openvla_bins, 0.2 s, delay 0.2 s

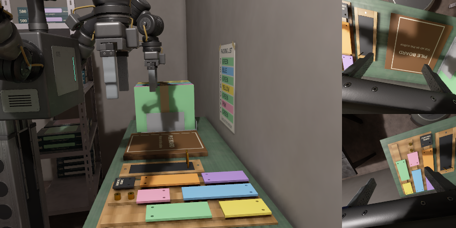R -104 -51 550, 4 98 20, 0 -20 98, 110. L -61 -98 981, 4 98 20, 0 -20 98, 110. Base. Camera 349, -4 -98 -20

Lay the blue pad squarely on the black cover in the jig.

128 127 129 128 128 128 255 129 128 128 128 128 128 255 113 127 148
